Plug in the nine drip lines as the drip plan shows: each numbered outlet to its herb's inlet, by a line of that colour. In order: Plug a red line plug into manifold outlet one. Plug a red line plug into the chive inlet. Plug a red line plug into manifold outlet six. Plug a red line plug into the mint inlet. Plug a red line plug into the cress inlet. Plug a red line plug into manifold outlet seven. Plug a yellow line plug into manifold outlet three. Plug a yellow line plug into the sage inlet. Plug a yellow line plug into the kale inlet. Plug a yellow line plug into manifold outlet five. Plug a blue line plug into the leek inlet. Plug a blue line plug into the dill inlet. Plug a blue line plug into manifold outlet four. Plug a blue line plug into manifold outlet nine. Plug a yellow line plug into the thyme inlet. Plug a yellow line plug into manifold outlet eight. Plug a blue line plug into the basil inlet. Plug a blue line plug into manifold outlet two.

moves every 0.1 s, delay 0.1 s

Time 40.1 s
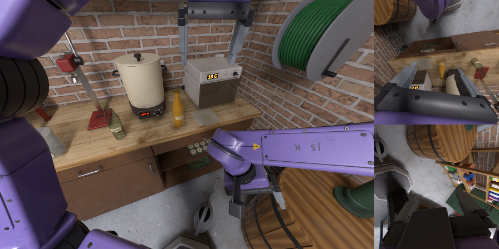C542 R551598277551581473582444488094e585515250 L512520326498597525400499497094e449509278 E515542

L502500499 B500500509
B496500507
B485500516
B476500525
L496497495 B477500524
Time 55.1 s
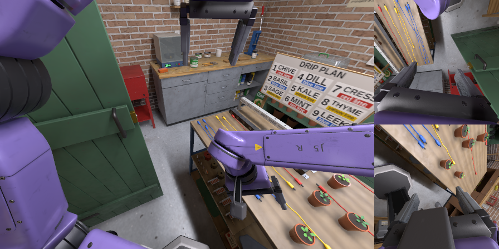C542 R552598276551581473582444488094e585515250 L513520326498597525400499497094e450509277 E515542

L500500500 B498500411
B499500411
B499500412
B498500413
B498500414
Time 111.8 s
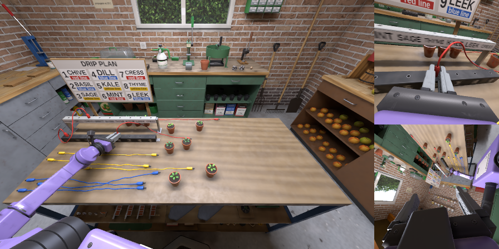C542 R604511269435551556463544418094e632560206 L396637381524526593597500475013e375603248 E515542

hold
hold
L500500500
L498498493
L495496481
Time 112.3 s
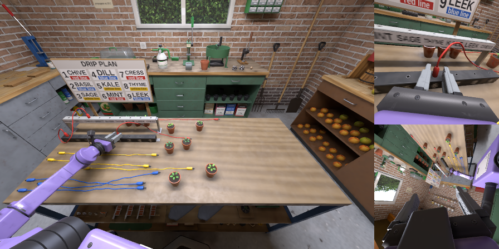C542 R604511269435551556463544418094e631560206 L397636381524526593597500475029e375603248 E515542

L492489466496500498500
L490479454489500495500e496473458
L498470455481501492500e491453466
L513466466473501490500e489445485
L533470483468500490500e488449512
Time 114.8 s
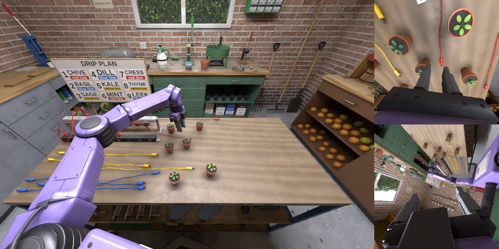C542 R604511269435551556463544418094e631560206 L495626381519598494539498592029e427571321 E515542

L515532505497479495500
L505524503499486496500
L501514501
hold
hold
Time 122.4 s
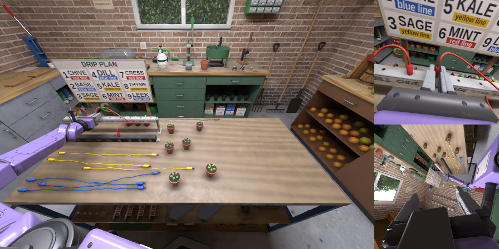C542 R604511269435550556463544418094e631560207 L364616403501525597600500499013e372577271 E515542

L500517501496500500500
L501513501
L500506501498500500500
L500500501499500499500
L500499501
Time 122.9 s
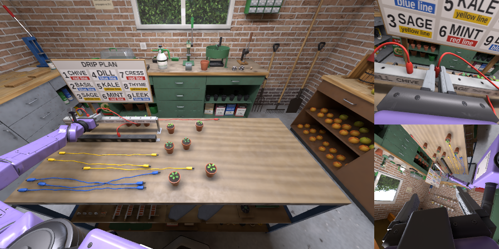C542 R604512269435550556463544418094e631560207 L364617403500526597600500499013e372577271 E515542

L501499501500500500500
hold
hold
hold
hold
L500499501501500499516
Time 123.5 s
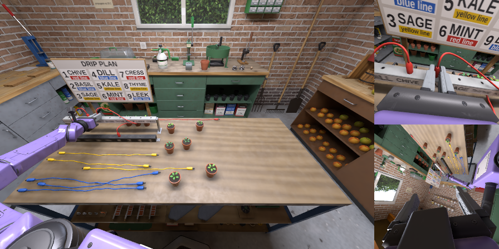C542 R604511269435551556463544418094e632560206 L365617403501526596600500499013e373577270 E515542

hold
hold
L500500500500500500500
L499498493
L499495481
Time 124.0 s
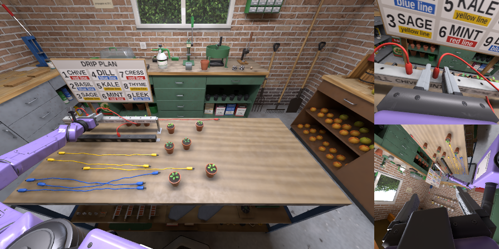C542 R604511269435551556463544418094e632560206 L365616402501526597600500499029e372577270 E515542

L499488467
L501480457
L502468455e496530443
L503455462e499530450
L504445473e501524465
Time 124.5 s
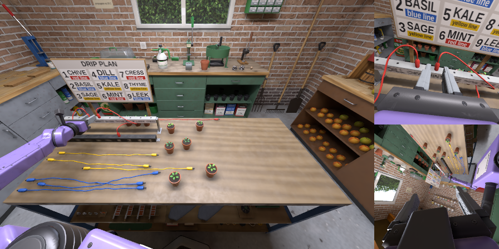C542 R604511269435551556463544418094e631560206 L363609389500526597600500500029e370578256 E515542

L505441484
L503445492
L501455497
L500469499
L500483500
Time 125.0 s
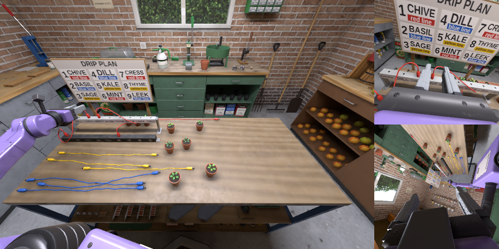C542 R604511269435551556463544418094e631560206 L364587383501526597600500499029e370583247 E515542

hold
hold
hold
hold
B500500496
B500500487
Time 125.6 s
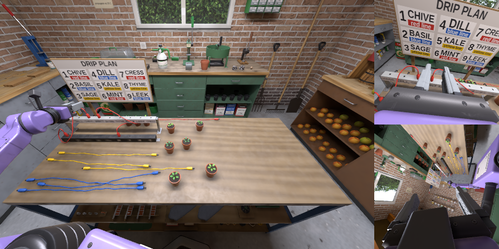C542 R604511269435551556463544418094e632560206 L365584383501526597600500499029e370583247 E515542

B500500475
R501500499 L501499501 B500500463
L502499501 B500500453
B500500444
R501500499 B500500437
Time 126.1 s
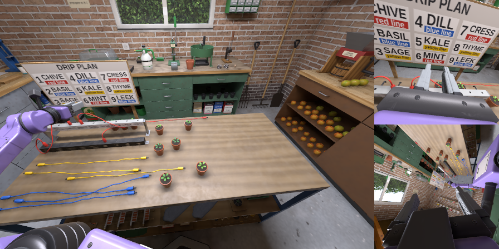C542 R604511269435551556463544418094e632560209 L365584383501526597600500499029e370583245 E515542

L501500501 B500500430
R501500499500501500500 B500500425
B500500422
L501499500 B500500420
B500500419
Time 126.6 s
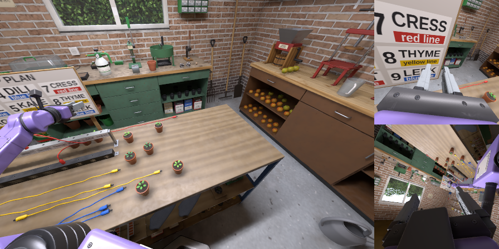C542 R604511269435551557462544418094e632560210 L365584384501526597600500499029e369583244 E515542

B500500420
B500500424
B500500428
B500500434
B500500442
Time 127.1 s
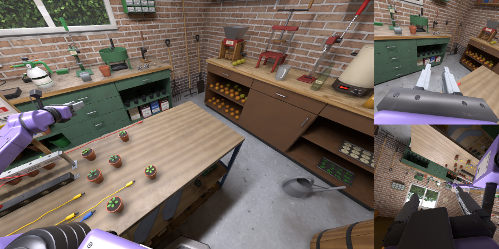C542 R604511269435551557462544418094e632560209 L365584384501526597600500499029e369583245 E515542

R499500500 L499501499 B500500451
B500500461
L498501499 B500500471
R499500501 B500500482
R499500501500499500500 L498500499
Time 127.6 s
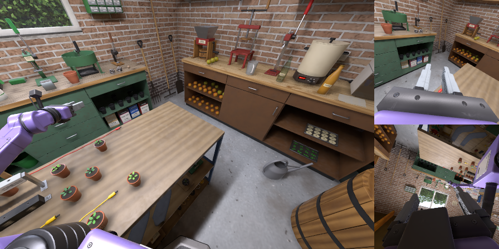C542 R604511269435551557462544418094e631560207 L365584384501526597600500499029e370583247 E515542

hold
L499500499
hold
hold
hold
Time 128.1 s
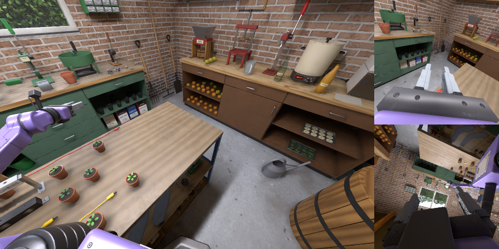C542 R604511269435551556463544418094e632560206 L364584383501526597600500499029e370583247 E515542

L501504502498498495500
L503509505495495489500
L505514509492491481500
L508517511489488476500
L509518513487486473500
L510518514486485473500
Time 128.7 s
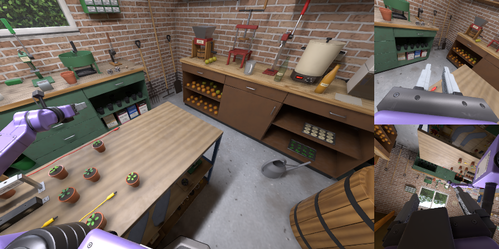C542 R604511269435551556463544418094e632560206 L366588386498533594598482508029e370582251 E515542

L510518515485484473500
L511518515484484474500
L511517515484483475500
L512517515484482476500
L512517514484480476500
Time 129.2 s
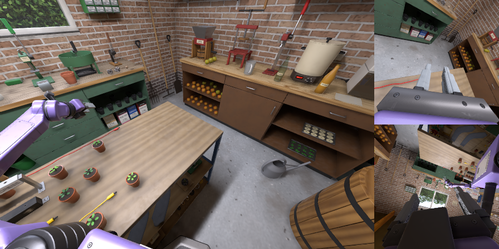C542 R604511269435551556463544418094e632560206 L370596392495554584580452535029e371579262 E515542

L512517513483479477500
L511517512483478478500
L510518511484478479500
L509519510485477480500
L508520509485476481500
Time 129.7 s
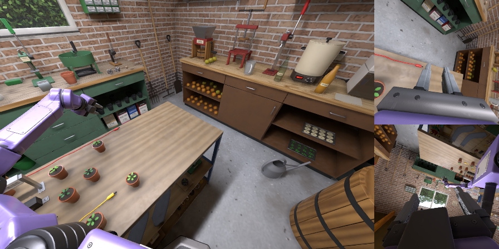C542 R604511269435551556463544418094e631560206 L375603397494574567546442567029e375574277 E515542

L507521507486474482500
L507522506487473483500
L506523504488472483500
L505524503489472483500
L504525502491472483500
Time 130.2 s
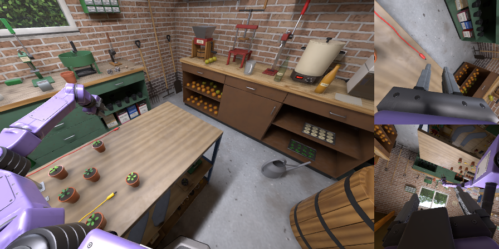C542 R604511269435551556463544418094e631560206 L378612400494587549502451587029e382571290 E515542

L503526502492471484500
L503528501493471484500
L503530501494471484500
L503533501495472485500
L502534501496474486500
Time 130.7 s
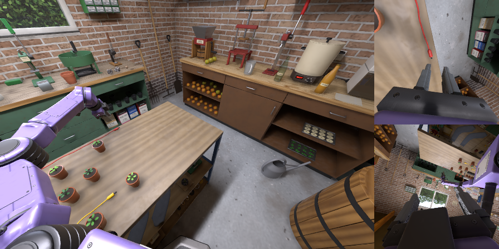C542 R604511269435551556463544418094e631560206 L379623401498593536456467583029e388572297 E515542

L501532501497479489500
L501527500499485492500
L501517500500491495500
hold
L500502500500499499500
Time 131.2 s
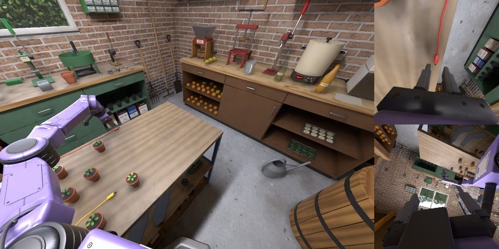C542 R604511269435551556463544418094e632560206 L380636401503594533430479568029e390575301 E515542

hold
L500500500
hold
L499506500
L498515502
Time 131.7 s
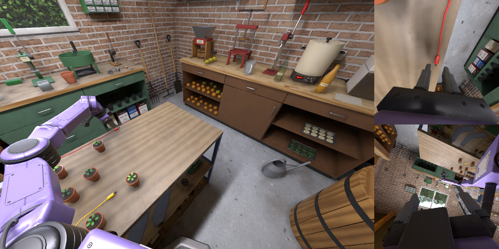C542 R604511269435551556463544418094e631560206 L380636401504594533429479567029e391576301 E515542

L498524503
L497528504
L496526504
L497521503
L498514502
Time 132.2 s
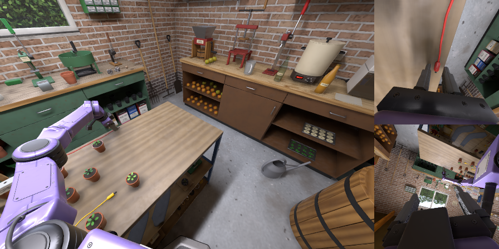C542 R604511269435551556463544418094e631560206 L379645403504594533429479567029e393579303 E515542

L499507501
hold
L499503500
hold
L499503500500500500471
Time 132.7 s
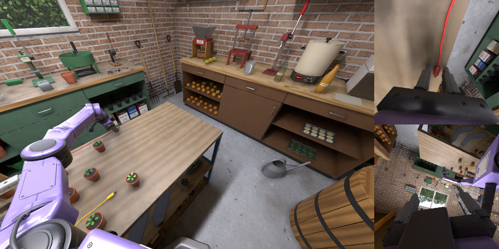C542 R604511269435551556463544418094e631560206 L379648403504594533429479567029e395581305 E515542

hold
hold
hold
hold
hold
L502489499500500501500
